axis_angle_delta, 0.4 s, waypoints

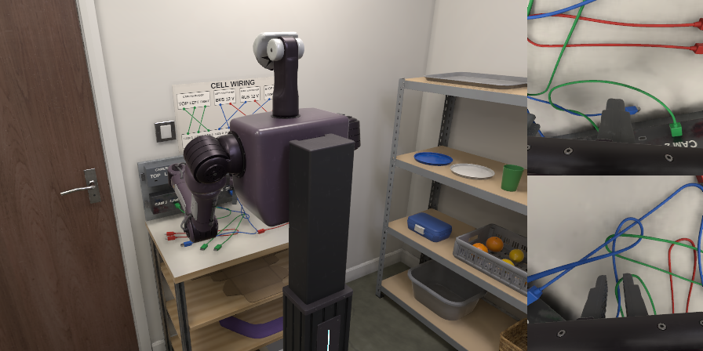R 589 -75 93, 5 9 -99, -87 48 0, 19. L 578 83 110, 34 -17 -93, 44 90 0, 0. Base. Camera -786 538 792, 82 -45 -36, -49 -87 -2

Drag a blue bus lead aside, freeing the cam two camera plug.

right position: 0.0 0.0 -3.5
left position: 2.2 -1.7 -2.7; rotation: 0.18 0.40 0.90 0.5
base: 0.0 0.0 0.0
